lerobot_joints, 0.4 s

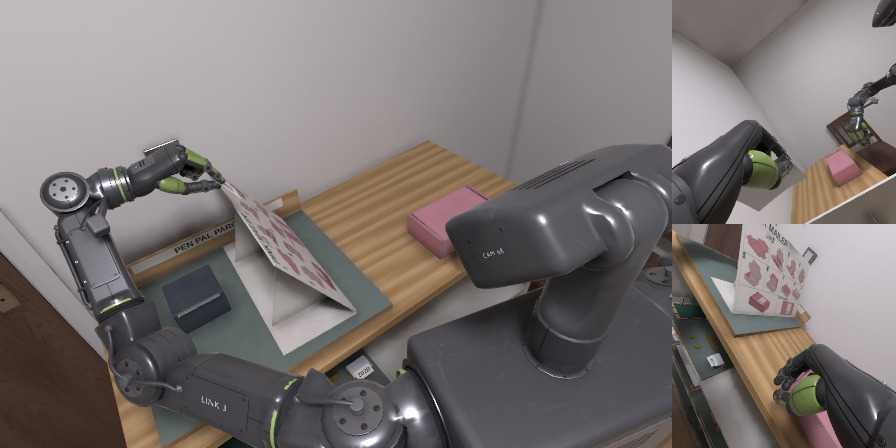R joints 64 74 -63 138 69 -51 23, 384 -161 124, 14 12 -98, 70 69 19, 4, tips 15 38 124, 23 57 126, 6 57 126, -10 40 66, -21 39 60. L joints 81 52 -29 57 135 -96 -52, 499 321 397, 14 -71 -69, -13 68 -72, 0, tips 16 -46 122, 16 -55 125, 7 -45 63, -10 -43 56, -22 -42 51. Torso joints 385. Base. Camera -139 254 785, 74 -16 -66, -31 -94 -12
{"right_j1.pos": 64.3, "right_j2.pos": 73.5, "right_j3.pos": -63.3, "right_j4.pos": 137.9, "right_j5.pos": 69.1, "right_j6.pos": -51.4, "right_j7.pos": 23.0, "right_grip.pos": 4, "right_thumb_x.pos": 15.2, "right_thumb_y.pos": 37.8, "right_thumb_z.pos": 124.3, "right_index_x.pos": 23.5, "right_index_y.pos": 56.9, "right_index_z.pos": 125.9, "right_middle_x.pos": 6.1, "right_middle_y.pos": 56.5, "right_middle_z.pos": 125.6, "right_ring_x.pos": -9.7, "right_ring_y.pos": 40.3, "right_ring_z.pos": 65.7, "right_little_x.pos": -21.5, "right_little_y.pos": 39.2, "right_little_z.pos": 59.6, "left_j1.pos": 80.8, "left_j2.pos": 52.0, "left_j3.pos": -29.1, "left_j4.pos": 57.3, "left_j5.pos": 134.6, "left_j6.pos": -95.9, "left_j7.pos": -52.1, "left_grip.pos": 0, "left_thumb_x.pos": 15.7, "left_thumb_y.pos": -46.3, "left_thumb_z.pos": 122.0, "left_index_x.pos": 16.3, "left_index_y.pos": -54.5, "left_index_z.pos": 124.6, "left_middle_x.pos": 6.5, "left_middle_y.pos": -45.0, "left_middle_z.pos": 63.1, "left_ring_x.pos": -10.3, "left_ring_y.pos": -43.1, "left_ring_z.pos": 56.0, "left_little_x.pos": -22.0, "left_little_y.pos": -41.7, "left_little_z.pos": 51.3, "t1.pos": 385.0, "forward.pos": 0.0, "left.pos": 0.0, "turn_left.pos": 0.0}

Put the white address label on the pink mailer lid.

{"right_j1.pos": 64.4, "right_j2.pos": 73.3, "right_j3.pos": -63.4, "right_j4.pos": 137.9, "right_j5.pos": 68.9, "right_j6.pos": -51.7, "right_j7.pos": 23.2, "right_grip.pos": 4, "right_thumb_x.pos": 15.3, "right_thumb_y.pos": 37.5, "right_thumb_z.pos": 124.3, "right_index_x.pos": 23.4, "right_index_y.pos": 56.8, "right_index_z.pos": 125.9, "right_middle_x.pos": 6.1, "right_middle_y.pos": 56.7, "right_middle_z.pos": 125.7, "right_ring_x.pos": -9.7, "right_ring_y.pos": 40.3, "right_ring_z.pos": 65.7, "right_little_x.pos": -21.0, "right_little_y.pos": 39.3, "right_little_z.pos": 59.1, "left_j1.pos": 80.9, "left_j2.pos": 52.0, "left_j3.pos": -29.1, "left_j4.pos": 57.0, "left_j5.pos": 134.6, "left_j6.pos": -96.1, "left_j7.pos": -52.3, "left_grip.pos": 0, "left_thumb_x.pos": 19.8, "left_thumb_y.pos": -73.0, "left_thumb_z.pos": 106.8, "left_index_x.pos": 24.3, "left_index_y.pos": -19.6, "left_index_z.pos": 101.7, "left_middle_x.pos": 6.5, "left_middle_y.pos": -45.0, "left_middle_z.pos": 63.0, "left_ring_x.pos": -10.7, "left_ring_y.pos": -42.7, "left_ring_z.pos": 55.5, "left_little_x.pos": -21.6, "left_little_y.pos": -41.7, "left_little_z.pos": 51.2, "t1.pos": 385.0, "forward.pos": -18.7, "left.pos": -116.0, "turn_left.pos": 0.4}
